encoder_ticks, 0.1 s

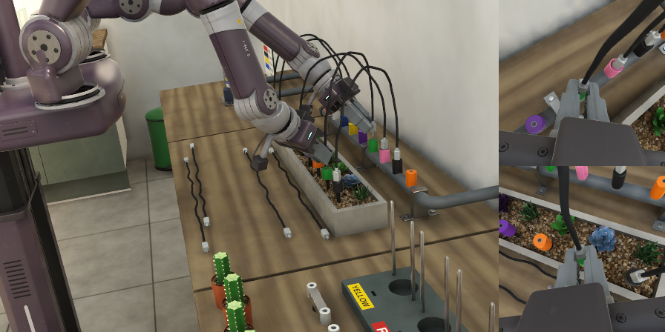R joints 17 33 54 79 -61 -36 18, 532 -218 128, 61 34 -71, 50 -87 1, 11. L joints -15 82 0 53 78 21 -99, 691 -64 119, 50 -50 -71, -71 -71 1, 11. Torso joints 830. Base. Camera 226 -1335 589, 13 92 -37, 98 -18 -12
2247,2422,2657,2943,1351,1643,2253,11,1876,2979,2049,2645,2933,2291,924,11,830,0,0,2048

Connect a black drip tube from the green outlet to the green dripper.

2246,2435,2663,2930,1361,1640,2242,0,1877,2992,2052,2632,2942,2291,914,0,830,0,0,2048
